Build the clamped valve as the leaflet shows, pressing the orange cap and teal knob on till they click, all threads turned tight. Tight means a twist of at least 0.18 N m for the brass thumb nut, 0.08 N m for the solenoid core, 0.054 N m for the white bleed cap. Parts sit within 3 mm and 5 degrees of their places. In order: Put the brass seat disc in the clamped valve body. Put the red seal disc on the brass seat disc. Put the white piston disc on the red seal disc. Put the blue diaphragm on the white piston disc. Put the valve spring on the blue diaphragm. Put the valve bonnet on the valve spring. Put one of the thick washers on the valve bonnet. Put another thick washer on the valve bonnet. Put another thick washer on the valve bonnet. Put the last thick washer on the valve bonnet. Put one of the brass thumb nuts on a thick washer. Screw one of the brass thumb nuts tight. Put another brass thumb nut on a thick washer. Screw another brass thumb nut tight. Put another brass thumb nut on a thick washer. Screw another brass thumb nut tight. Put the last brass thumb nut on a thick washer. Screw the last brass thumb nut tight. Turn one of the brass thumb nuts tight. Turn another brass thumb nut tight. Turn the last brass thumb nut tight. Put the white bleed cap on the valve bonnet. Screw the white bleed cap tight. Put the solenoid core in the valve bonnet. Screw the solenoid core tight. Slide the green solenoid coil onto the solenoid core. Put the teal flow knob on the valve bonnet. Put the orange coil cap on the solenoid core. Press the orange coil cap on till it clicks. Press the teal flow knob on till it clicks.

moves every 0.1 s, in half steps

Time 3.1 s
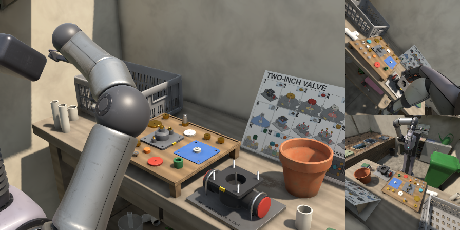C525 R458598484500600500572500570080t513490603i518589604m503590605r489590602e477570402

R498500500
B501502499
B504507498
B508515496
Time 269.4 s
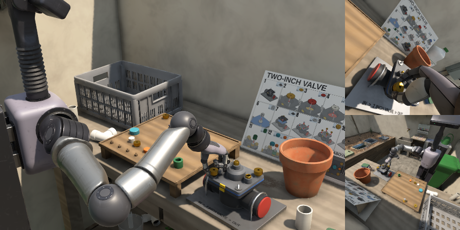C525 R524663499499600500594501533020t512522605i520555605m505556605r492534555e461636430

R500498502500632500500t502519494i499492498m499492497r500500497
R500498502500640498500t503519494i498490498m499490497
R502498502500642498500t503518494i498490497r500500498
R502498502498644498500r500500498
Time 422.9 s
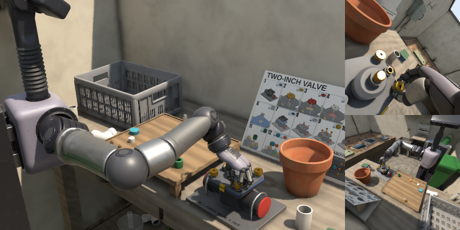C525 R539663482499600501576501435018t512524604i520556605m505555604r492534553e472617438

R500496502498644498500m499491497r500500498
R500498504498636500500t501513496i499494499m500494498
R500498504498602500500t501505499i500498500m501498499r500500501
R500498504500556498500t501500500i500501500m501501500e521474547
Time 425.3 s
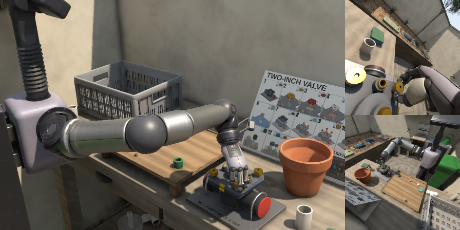C525 R539663482500600500515500401019t509523604i520555605m505555605r492534551e482606454

R500498504500528498500t503498500i500502500m501503500
R498498502i500502500m500502500
hold
R498498502500496500500
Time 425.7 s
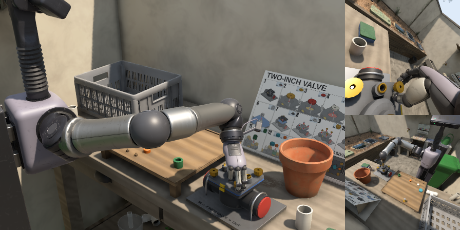C525 R539663483501600500502500400024t511521604i520558605m506558605r492534552e483605456

R498498500500458500500
R498498500500414500500
R496498500500378500500
R496498500500362500500t500499500m500501500r500500501
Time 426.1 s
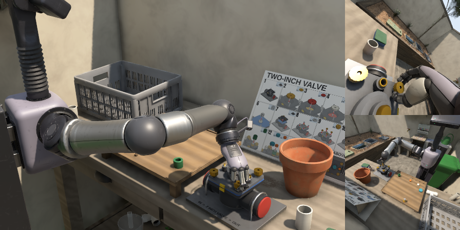C525 R540663482500600501535501406024t512521604i520558605m505559605r492534552e479607449

R496498502498358498500
R496498504498358498500
R498498504498358496500
R498498504498366496500i500501500r500500501e431636448
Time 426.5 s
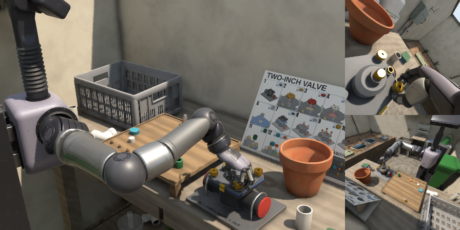C525 R539663482499600501590501456025t512520604i520558605m506559605r492534553e469624434

R500496502498400496500t501499501
Rr500500502
R500498500498474498500
Ri500501500
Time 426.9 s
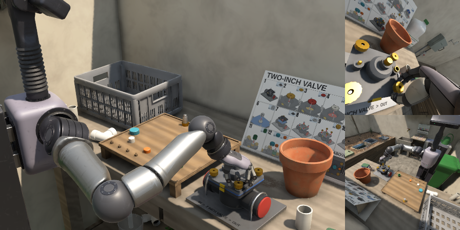C525 R539663482501600500600499496027t512519605i520559605m506559605r492534555e463635431

R498500500
hold
hold
R498498502
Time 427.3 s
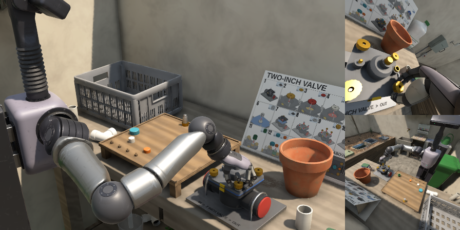C525 R539663482501600500600499499027t512519605i520559605m506559605r492534555e462636430

R498496502
hold
R500496502
hold
hold
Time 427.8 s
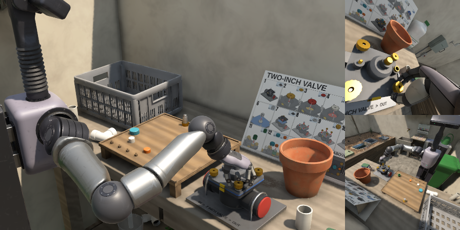C525 R539663482501600500600499499027t512519605i520559605m506559605r492534555e462636430

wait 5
Rt500506500i500496500m500495500
hold
Rt500506500i500496500m500495500
Rt500500499i500496500m500499499
Rt501508497i499497499m500496498
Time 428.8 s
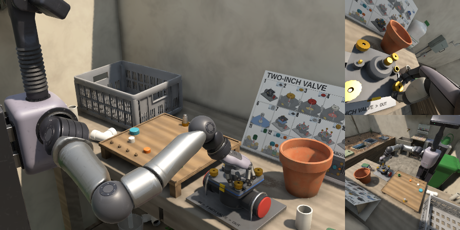C525 R539663482501600500600499499021t512522605i521556605m506556605r492534555e462636430

Rt502522493i498491498m499490496r500500498
Rt504533486i498486495m499485493
Rt503527489i498488496m499488495r500500498
R500498502500506500500t502524491i498489497r500500498
R500498502500516500500r500500498
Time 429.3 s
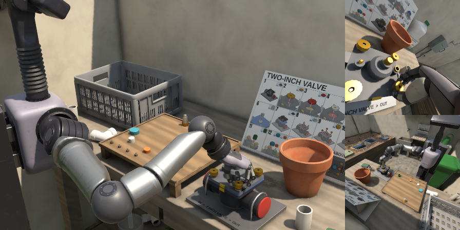C525 R539663482501600500600499498017t513525604i520555605m505555605r492534553e462636431

R500498502500526500500t503527489i498488496m500487495r500500498
R500498500500532500500t503530487i498486495m500485494r500500498
R500498500500534500500t505533484i498484494m500484493r500500498
R500498500500534500500t505530487i498486495m500485494r500500498
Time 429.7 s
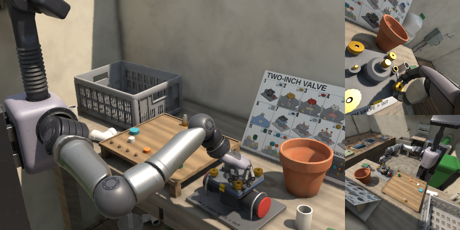C525 R539663482500600500599500484017t511525604i520554605m505555605r492534550e464633431

R500498500500534500500t506533484i497485494m499484492r500500498
R498498500500534500500r500501498
R498498500500536500500t508533484m499483492
R498498500500536500500r500501499
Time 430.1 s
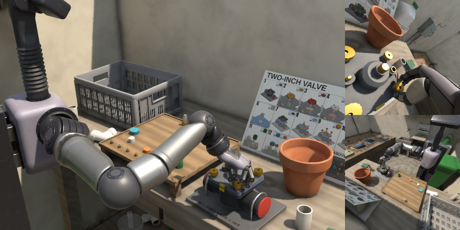C525 R539663483501600500594499467017t509525604i519554605m505555605r492535548e467628433

R498498498500532500500
R498498500500524500500
R498498500500518500500t511533484r500501499
R498498500500514502500
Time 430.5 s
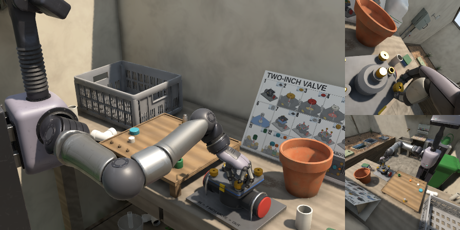C525 R539663483501600500588499453017t508525604i520554605m507555605r492536547e469623435

R498498498500514502500
R498498500500514500500
Rt513533484i498486495
hold
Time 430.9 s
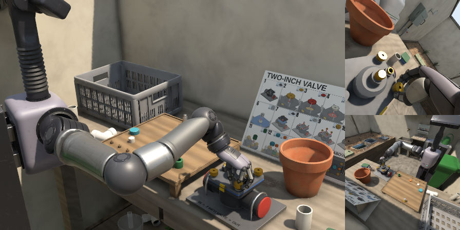C525 R539663482501600500585500448017t508525604i520553605m507555605r492536547e470621436

R498498500500504500500
R498498500t513534483m497482491
hold
hold
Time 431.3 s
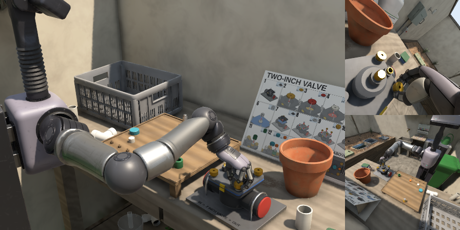C525 R539663482501600500585500447017t510525604i520554605m507555605r492536547e470621436

Rt507518494i498493498m498490497
Rt499500500i500499500m501500500
R498498500t499499500i500501500m501501500
Rt500498500i500503500m501503500
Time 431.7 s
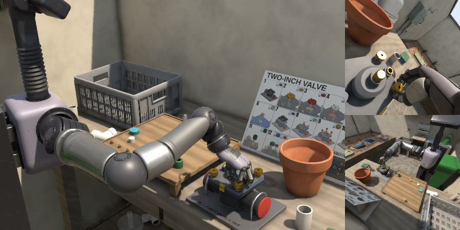C525 R539663482501600500584500447020t509523605i521555605m507557606r492536547e470621436

Rt501497500i500504500m500504500
Rt502495500i500505500m500504500r500499502
Rt502496500m499501500r500498505
Rt502498500i499501500m498500500r500498506
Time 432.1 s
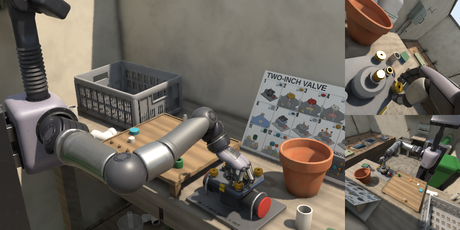C525 R539663482501600500584500446029t510518605i521560605m507560605r492535549e470621436

R498498502500484500500t502500500r500499505
R498498502500454500500r500500504
R498498502500426500500t501501500r500500503
R500498500500408500500
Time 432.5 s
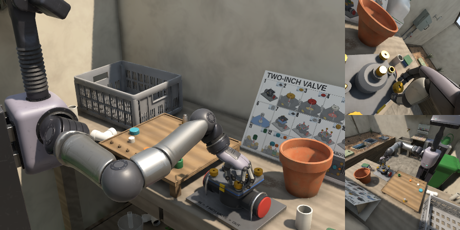C525 R539663482500600501592500462029t512518604i520560605m505560606r492534555e467626433

R500498500498418498500
R500498500498444498500
hold
hold
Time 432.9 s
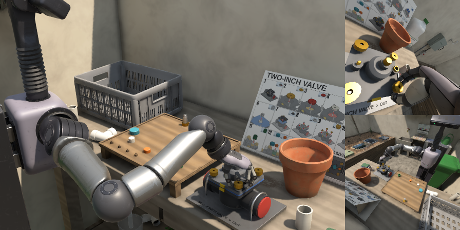C525 R539663482500600500600500497028t512519604i520560605m505560606r492534555e463635431

hold
hold
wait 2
Rt500505500i500496500m500494500
hold
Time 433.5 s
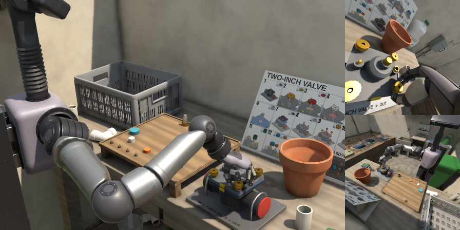C525 R539663482500600500600500498026t512520604i520559605m505559606r492534555e463636431

Rt500505500i500496500m500494500
Rt500499500i500496500m500499500
Rt501507498i500497499m500496498
Rt502520493i499491497m499490495r500500498
Rt504532486i498486495m499484492
Rt504533485i498485495m499484493r500500497
R498498502500506500500i498484494
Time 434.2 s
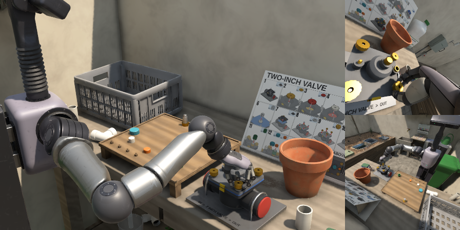C525 R539663482500600500600500498017t513525604i520555605m505554605r492534553e463636431

R500498502500516500500m500484492r500500498
R500498504500524500500r500500498
R500498504500530500500r500500498
R498498504500532500500
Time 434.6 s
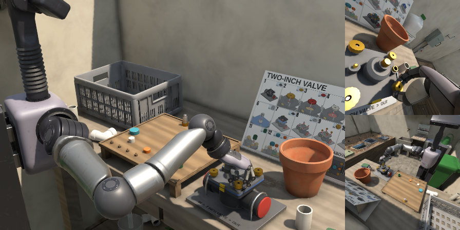C525 R539663482500600500599500486017t511524604i521554605m507554605r492534551e464633431

R498498504500534500500i497485495r500500498
R498498502500534500500
R498498502500534500500
R498498502500534500500t509532485m497482492r500501498
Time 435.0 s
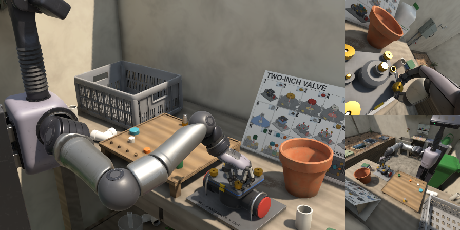C525 R539663482500600500595500468016t508525604i521553605m507555605r492534549e466629432

R498498502500534500500
R498498502500534500500t511532485
R498498500500536500500
R498498500500530500500t514531485r500501499
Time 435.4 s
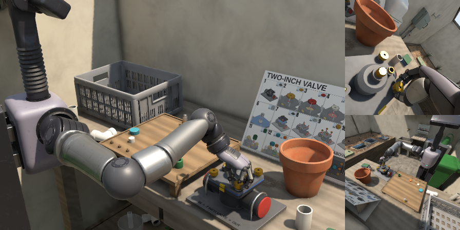C525 R539663482500600500588500452015t506526603i521553605m505555605r492535547e469624435

hold
R498498500500510500500
Rt515532484i496486494
hold
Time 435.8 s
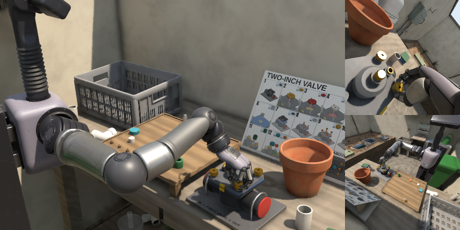C525 R539663482501600500585500447015t507526603i521553605m505555605r492536546e470621436

Rt516532484i496485494
hold
Rt509517494i498492497m499491496
Rt499500500i500499500m500500501
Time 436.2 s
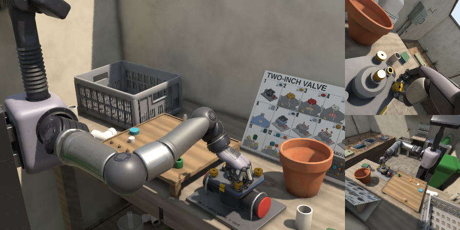C525 R539663482501600500585500447016t508525604i521554605m505555605r492536546e470621436

Rt499499500i500501500m500502500
Rt500498500i500503500m501503500
Rt501497500i500504500m500504500
Rt502493500i500507500m500506500r500499502
